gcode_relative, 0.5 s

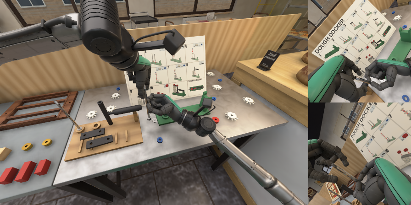R 493 96 130, -26 96 11, 97 25 6, 0, tips 19 36 106, 19 53 108, 7 45 62, -10 43 56, -22 41 51. L 490 89 193, 0 0 -100, -100 7 0, 17, tips 15 -25 124, 15 -69 125, 7 -43 74, -10 -40 66, -21 -39 60. Base. Head 8 28. Camera 211 13 412, 71 12 -69, 13 -99 -4

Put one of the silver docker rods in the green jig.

T2 G91 G1 X0.3 Y-0.1 Z-0.5 A0.0 B0.0 C0.0 S10.6
T2 M100 (thumb) 0.2 -4.3 0.0
T2 M100 (index) 0.2 4.3 0.0
